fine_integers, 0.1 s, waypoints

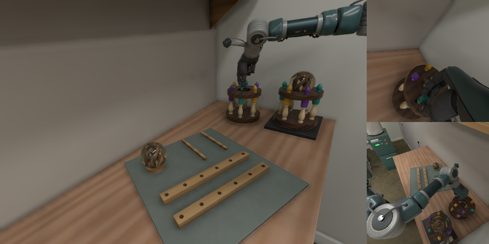R 576 -482 204, -1 5 -100, 54 -84 -4, 10, tips 15 32 124, 23 58 125, 6 55 125, -10 43 56, -22 42 51. Base. Camera 300 300 421, 57 -70 -44, -80 -60 -9
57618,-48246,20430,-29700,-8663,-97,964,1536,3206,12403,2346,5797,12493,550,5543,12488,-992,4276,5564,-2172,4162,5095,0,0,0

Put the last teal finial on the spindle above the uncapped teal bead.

57738,-48836,19822,-29771,-8606,-114,0,1416,4503,12009,2245,5104,12294,521,4693,12038,-1003,4298,5524,-2105,4080,5163,7,1,-1
